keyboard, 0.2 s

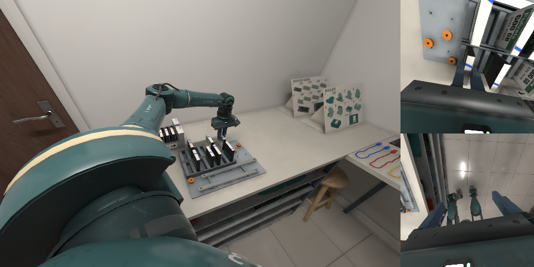R 370 226 29, 0 100 0, 59 0 -81, 110. L 115 443 576, 0 100 0, -94 0 -35, 14. Base. Head 54 36. Camera 539, 0 59 81, 100 0 0

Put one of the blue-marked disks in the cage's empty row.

L> r4 x14
